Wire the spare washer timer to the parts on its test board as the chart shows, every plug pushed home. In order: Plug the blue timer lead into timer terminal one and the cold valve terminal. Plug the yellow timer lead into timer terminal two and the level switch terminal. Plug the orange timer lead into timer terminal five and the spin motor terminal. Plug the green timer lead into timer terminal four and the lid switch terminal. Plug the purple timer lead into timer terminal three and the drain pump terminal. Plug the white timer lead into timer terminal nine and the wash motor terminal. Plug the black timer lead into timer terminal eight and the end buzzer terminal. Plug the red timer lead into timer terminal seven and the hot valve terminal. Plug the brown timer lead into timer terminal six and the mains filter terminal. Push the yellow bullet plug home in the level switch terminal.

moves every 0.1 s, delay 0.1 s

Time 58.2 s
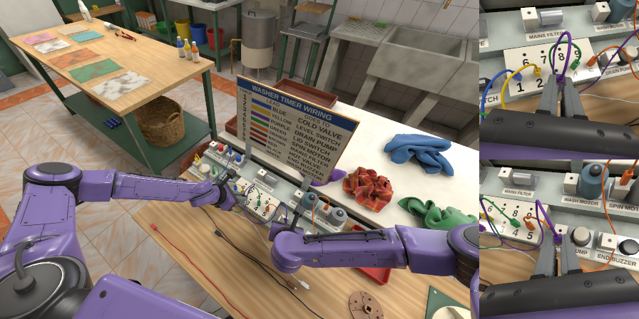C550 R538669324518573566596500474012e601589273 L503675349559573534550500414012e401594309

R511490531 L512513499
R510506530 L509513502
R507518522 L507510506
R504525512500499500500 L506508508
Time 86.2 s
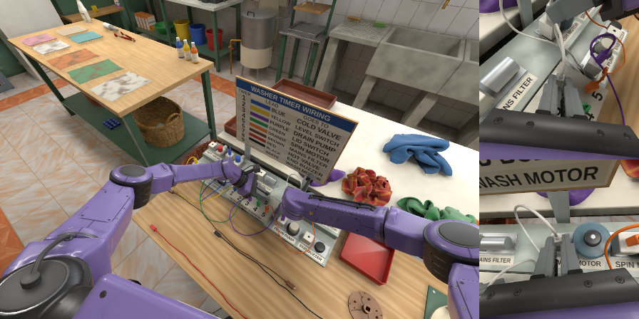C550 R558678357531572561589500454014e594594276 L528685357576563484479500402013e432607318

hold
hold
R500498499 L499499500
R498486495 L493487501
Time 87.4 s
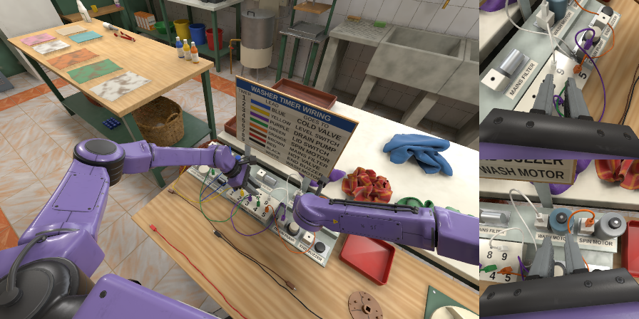C550 R561664335528581552593490465021e607580270 L515671355561579487474504403021e421588321

R529506423468480493500 L465501480513506530500
R530510424468479492500e523484470 L466505479514506530500
R531511424467479493500 L467507478514506531500
R531513423467479493500 L468509477514506531500
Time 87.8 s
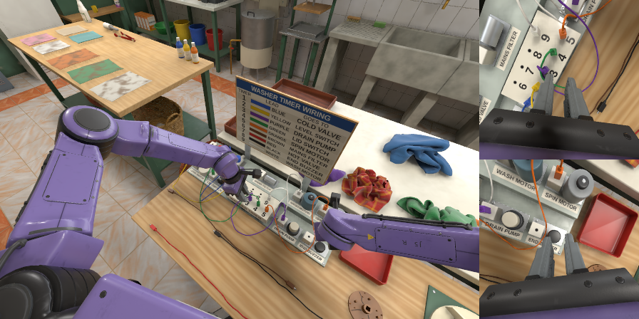C550 R572666308526593526596474497021e618571258 L503672347528596499465509407021e424569323

R531514424468480493500 L469510477514506531500
R531516424468480492500 L470512477514506531500
R531516425468480492500 L471513477514505531500
R531517425467479492500 L473513478514505531500
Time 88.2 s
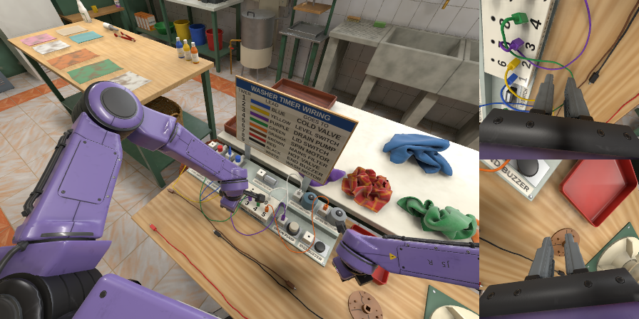C550 R583671281532595496590471532021e622567251 L491675339491599515455509411021e441557324

R530518425467479493500 L475514477514506531500
R529520425468479493500 L478514476514506531500
R526521428469480493500 L480514476514506530500
R521521437472482493500 L484512479513505526500
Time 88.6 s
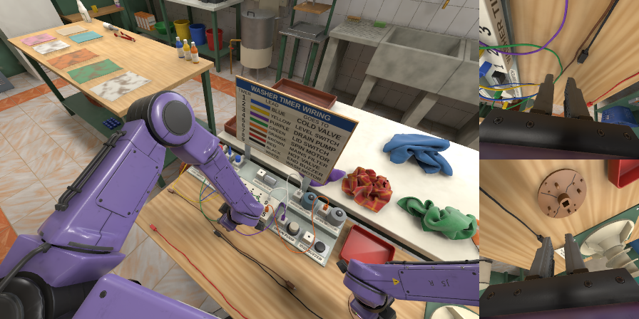C550 R593677254545584471575482564021e621566253 L482680331458585532446505416021e465558320

R515519448476485494500 L488511482511505522500e543533482
R508516462482489495500 L493509487508504516500e526529488
R502512475488492497500 L495506491505502511500e514522493
R500508487 L497503495503501506500e507512496
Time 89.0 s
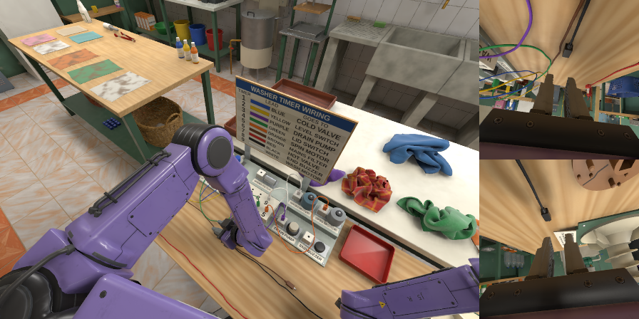C550 R598684236557571458562497579021e615575262 L478684325440566545441501419021e482569314

hold
R500501498499500500500
hold
hold
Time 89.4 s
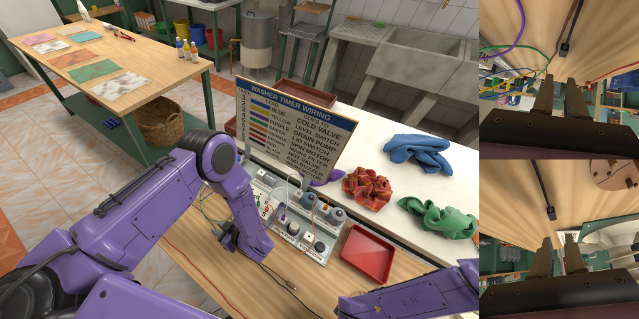C550 R598685234558569457560500580021e613578264 L478684324438563546440500420021e484572313

R499510499 L500511500e498512503
R498521497 L500521500500501501500
R498527497 L500527499e492532504
R499526498 L500525500500502500500e489531505
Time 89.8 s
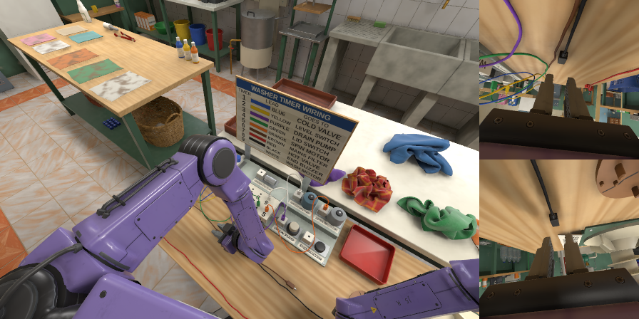C550 R598690233558568456560500580021e612581264 L478689324438563547440500420021e484575313

R499520499500501500500 L499520500
R499515500 L499515500
R499508500 L500508500500500500500
R500504500501500500479 L500504500500500500479
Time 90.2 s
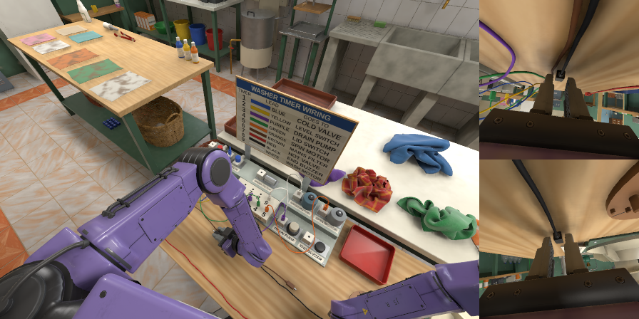C550 R598697233558568456560500580021e611589265 L478696324438563547439500421021e481585314

L500501500
hold
hold
R500498499 L500499500
R498489496 L498491497
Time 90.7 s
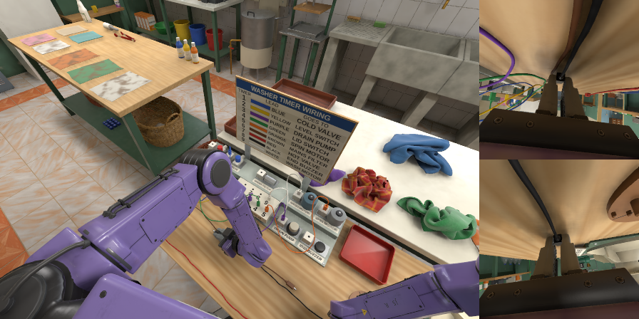C550 R598698233558568456560500580012e610589265 L478697324438563547439500421012e481586314

R494479495 L495481494
R489465501 L492465488499500499500
R485457513 L489453485498499496500
R486460536500500500500 L491444486494496488500
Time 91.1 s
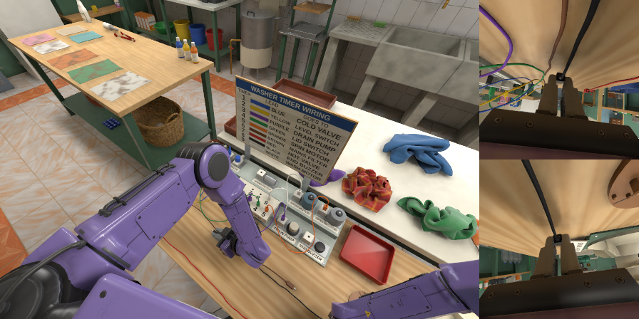C550 R596691232558569457560500580012e611585265 L476691322439563547439500421012e480580315

R489468557502501502500 L496439492490494480500
R491475568512504510500e515463483 L505437501487492473500
R491477570522506519500e533464457 L512438510486492470500
R490479566530508525500e543470437 L521444522485492469500
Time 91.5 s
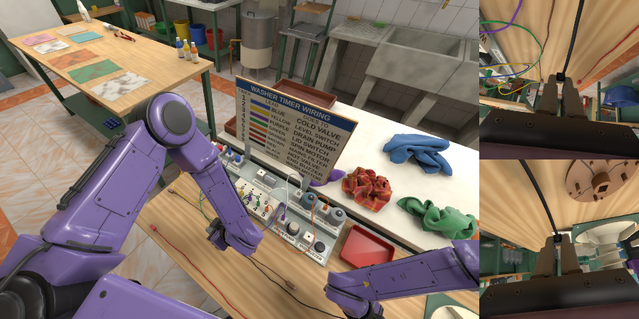C550 R591679249555573459562499579012e612571265 L475670318452580537444504417012e461556321

R488481563533509527500 L528452533485492468500
R484483561533509527500 L531464546484492467500
R480485561533509527500 L531477555484492466500
R475488560533509527500 L529490561485492466500
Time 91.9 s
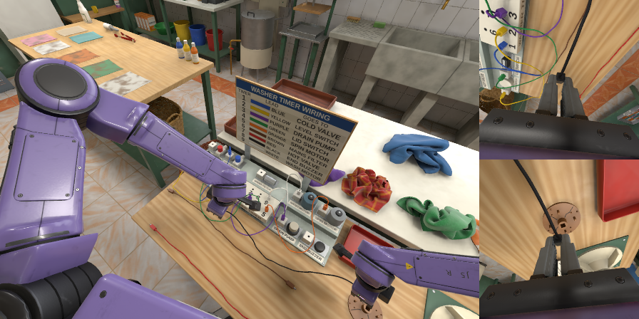C549 R587672273524596487571492569012e626564243 L483652329485597516455508411012e426546319

R473491558533509528500 L529499562485491466500
R470497554533509528500 L529507561485491466500
R469502549533509527500 L529512558485491466500
R472509542530509524500 L527516549487492469500
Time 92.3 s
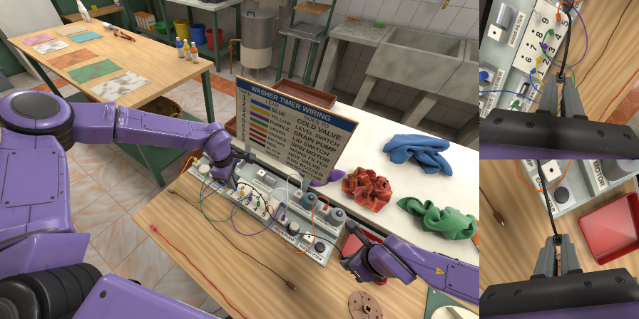C550 R577668293492596525581492557012e631571227 L495650350525597497468505405012e413560318

R476514533525507521500 L525518538490493474500
R483516522518504516500 L521517523493495481500
R489514512513503512500 L517514510495496487500
R495509505 L511508502497498493500
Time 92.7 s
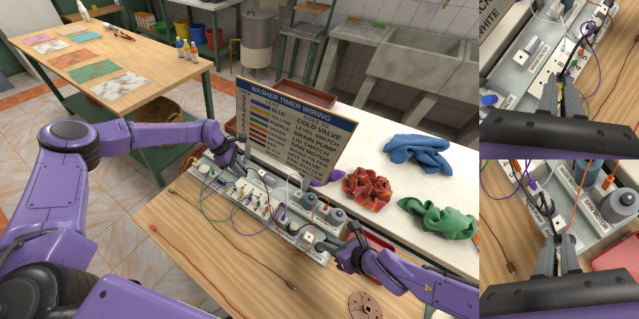C550 R569672306472579555588497548012e631582225 L504655365556582487477501403012e415576320

hold
R499502500501500501500
L500501500
hold
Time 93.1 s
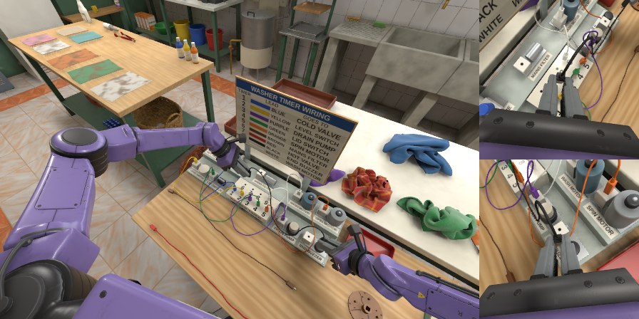C550 R567674308469573561589500546012e631586224 L506657366561578487479500402012e416580321

hold
hold
hold
hold
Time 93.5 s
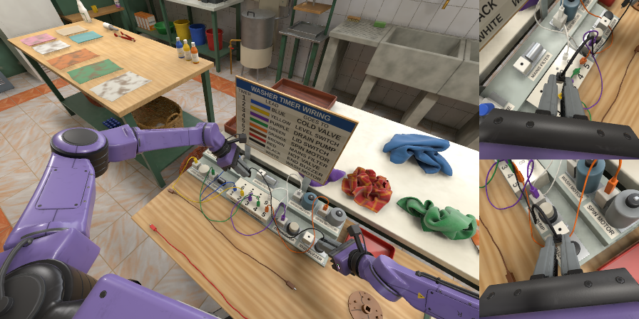C550 R567675308469573561589500546012e631586224 L506657366561578486479500402012e416580321

hold
hold
R498502504 L516501498
R495504509 L531503496500500499500
R494506513 L541510495
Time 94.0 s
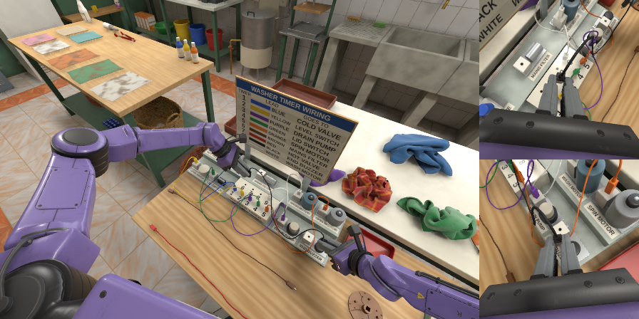C550 R567675308469573561589500546012e631586224 L507657366561578486479500402012e417580321

R495506514 L539518496
R494507512 L529530497
R494507510 L516539498
R494508509 L504541498
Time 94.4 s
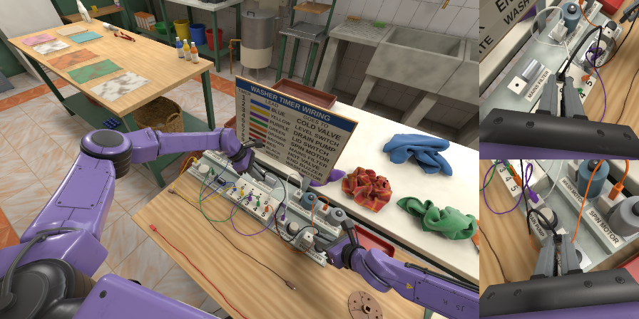C550 R565677313468573560589500546012e629588230 L521663364561578486478499402012e428585324

R495508509 L496537498
R496508506 L492530497
R499507504 L491523497
R499506502 L493517497
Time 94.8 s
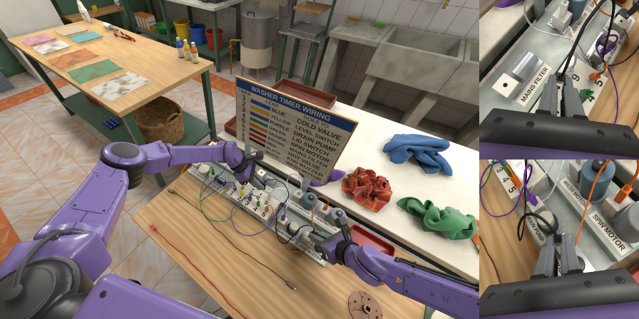C550 R563680316469573560589500546012e628591234 L521677363562577486479500402012e432593323

R499506501 L495512498
R500508500 L498511499
R500510500 L499511500
R500512500 L500513500
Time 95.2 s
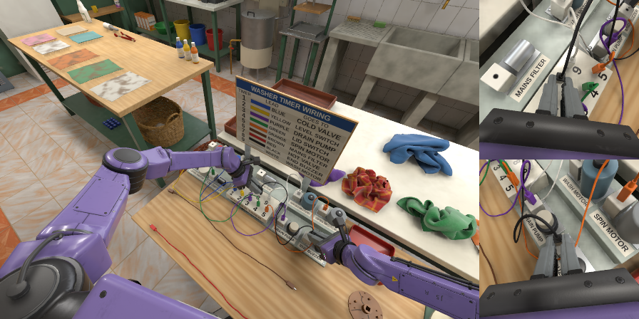C550 R563682317469573561589500546012e627592235 L519682363562577486479500402012e432596322

R500513499 L500514500
R500515499 L500517500
R500518499 L500522500
R500516499 L500521500
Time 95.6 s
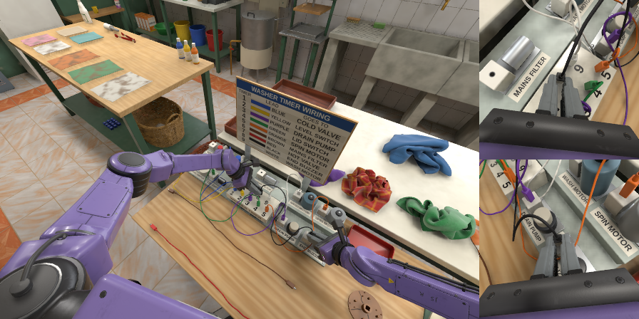C549 R563686318469572562589499546012e627596236 L520685364563577487479501402012e434599322

R500515499497500500500
R500509499 L499510499
R500503499 L499502499
R500501499 L499500499
